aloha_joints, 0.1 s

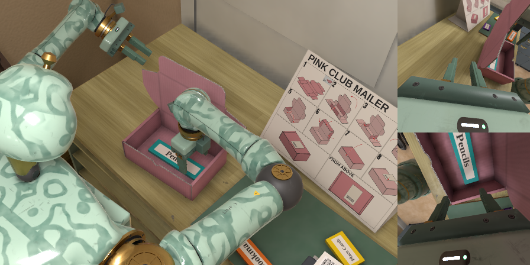R joints 89 18 -94 96 115 -102 25, 442 -32 114, 1 0 -100, 100 -8 1, 71. L joints 59 35 -23 53 131 -105 -41, 611 282 181, 23 -83 -51, -96 -27 0, 30. Torso joints 384. Base. Camera -123 -482 1118, 50 38 -78, 61 -79 0
[1.025, 0.612, -0.403, 0.934, 2.287, -1.833, -0.719, 0.28, 1.556, 0.306, -1.640, 1.679, 2.004, -1.785, 0.441, 0.64, 0.384, 0.000, 0.000, 0.000]

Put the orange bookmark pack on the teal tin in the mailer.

[1.024, 0.613, -0.403, 0.936, 2.287, -1.832, -0.718, 0.28, 1.562, 0.517, -1.661, 1.887, 1.993, -1.769, 0.486, 0.64, 0.384, 0.000, 0.000, 0.000]
